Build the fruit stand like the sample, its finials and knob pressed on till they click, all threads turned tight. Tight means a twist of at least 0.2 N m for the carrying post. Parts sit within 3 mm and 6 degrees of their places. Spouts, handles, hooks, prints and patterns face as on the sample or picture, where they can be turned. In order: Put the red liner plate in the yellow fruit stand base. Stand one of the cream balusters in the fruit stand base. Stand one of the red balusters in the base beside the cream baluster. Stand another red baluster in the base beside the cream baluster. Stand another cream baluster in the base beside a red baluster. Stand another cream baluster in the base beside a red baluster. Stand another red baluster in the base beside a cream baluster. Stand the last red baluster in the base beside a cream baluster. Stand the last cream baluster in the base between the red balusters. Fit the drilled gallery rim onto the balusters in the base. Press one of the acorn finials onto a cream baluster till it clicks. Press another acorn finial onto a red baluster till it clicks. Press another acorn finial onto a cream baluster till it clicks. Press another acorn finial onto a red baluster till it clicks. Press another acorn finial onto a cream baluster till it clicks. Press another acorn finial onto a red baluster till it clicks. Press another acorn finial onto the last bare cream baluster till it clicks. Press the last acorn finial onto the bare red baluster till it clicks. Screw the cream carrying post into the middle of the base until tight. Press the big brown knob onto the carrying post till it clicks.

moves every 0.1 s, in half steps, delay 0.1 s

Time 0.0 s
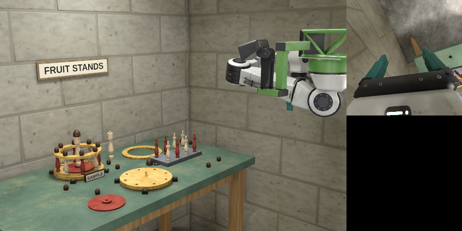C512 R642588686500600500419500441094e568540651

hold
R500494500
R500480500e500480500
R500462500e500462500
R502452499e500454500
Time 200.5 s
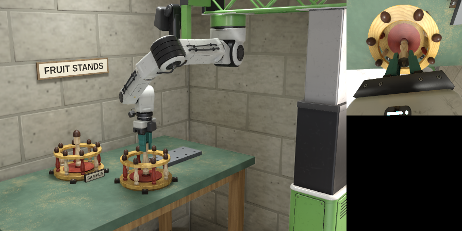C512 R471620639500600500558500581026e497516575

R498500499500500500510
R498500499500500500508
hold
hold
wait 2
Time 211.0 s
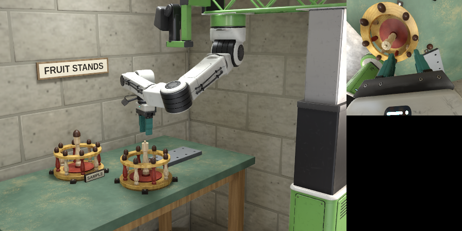C512 R471607656500600500452500588051e504554578

R500546594
R500552590500502500500
R500558587500502500500
R500564583
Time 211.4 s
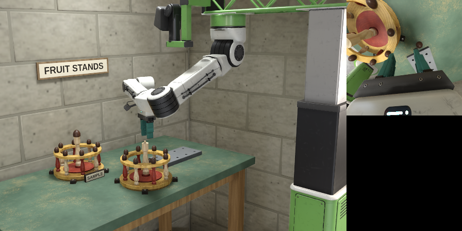C512 R470617676500600500454501589051e492561594

R499572573502502501500
R500578561501504503500
R500580545
R500574531500502500500
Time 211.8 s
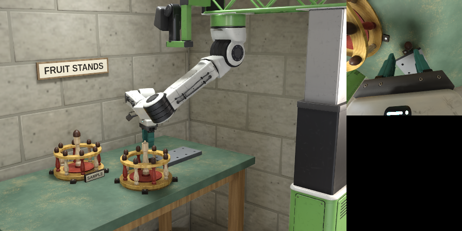C512 R470633690500600499455500590051e487569608

R499556516
R500538504502502501500
R502518501
hold
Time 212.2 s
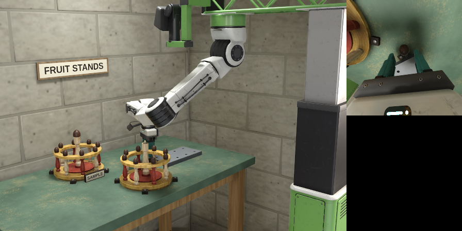C512 R470644693500600500456500590051e489575613

hold
hold
R502518501
R503538502
R503550502
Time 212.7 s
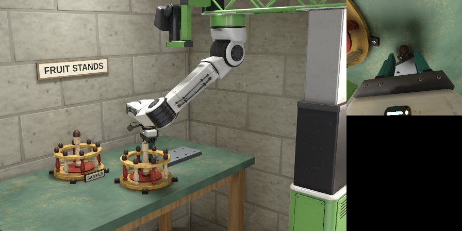C512 R470645693500600500456500590051e489575613

R502548501500500500460
R500532500500500500460
R500514500500500500460
R500502500500500500460
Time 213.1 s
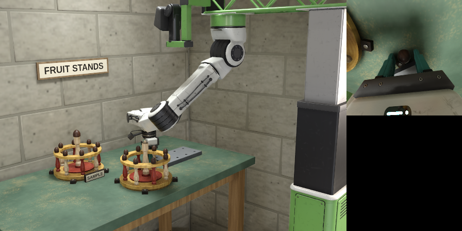C512 R471655694500600500456500590048e491579615

R500500500500500500461
hold
hold
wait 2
R501484498
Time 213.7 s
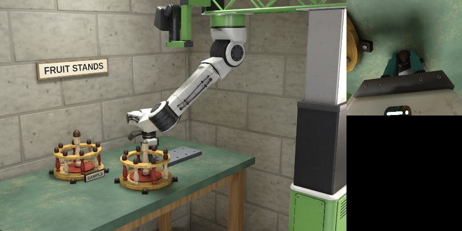C512 R471655694500600500456500590032e492579615

R502464497
R501440491
R499422483
R498408468
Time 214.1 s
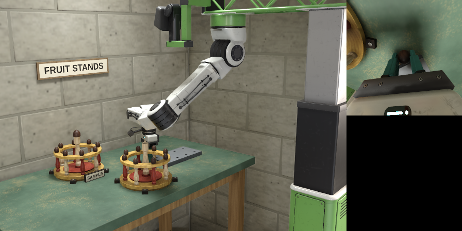C512 R471648693500600500456500590032e490577613

R500404455
R501410442
R500416432
R500424425
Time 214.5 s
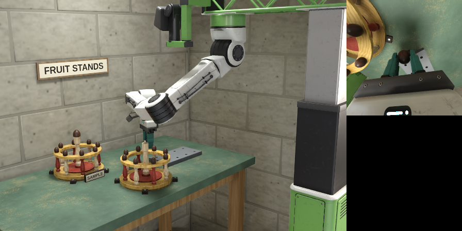C512 R471629684499600500456499590032e490568603

R499428419
R499434415
R500438410
R501440408
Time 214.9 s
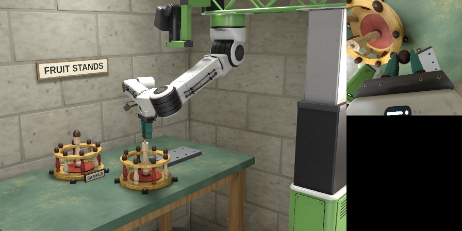C512 R470613667500600500456500590032e495559588

R500444410
R499452415
R500464425
R500482443
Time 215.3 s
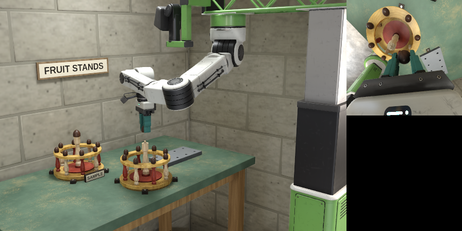C512 R470602648500600500456500590032e507550574

R500498462
R500504481
hold
hold
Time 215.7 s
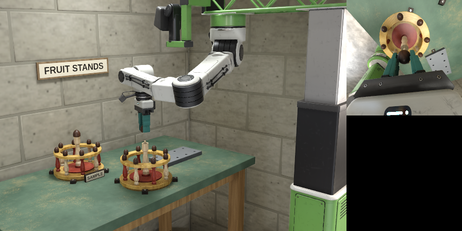C512 R470600639500600500456500590032e514548569

hold
R501514503
R501528506
R501536506
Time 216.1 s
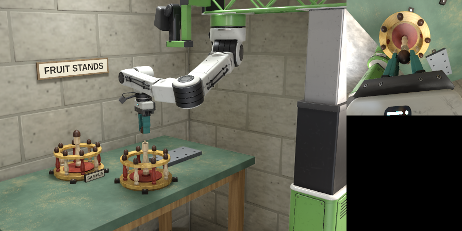C512 R470602639500600500456500590032e514548569

R501536503
R502534501
R502530501
R500526500
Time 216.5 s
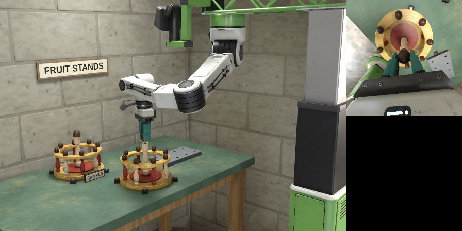C512 R471609640500600500456500590032e515552570

R500524500
R500524500
R502526501
R502528501
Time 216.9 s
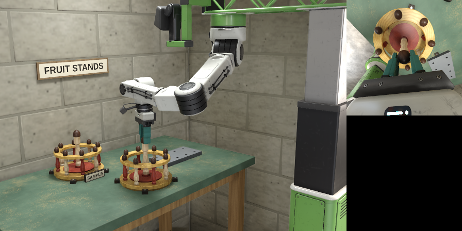C512 R471612640500600501456499590032e516554570

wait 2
R500514500498500499511
R500502500498500499516
R500500500
R500498500
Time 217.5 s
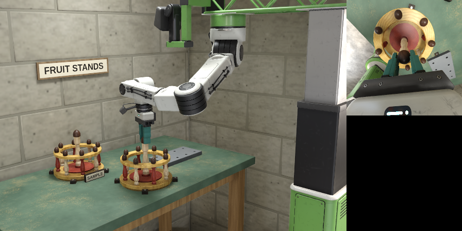C512 R471612640500600500456500590033e516554570

R500498500
hold
hold
R500496500
R500486500
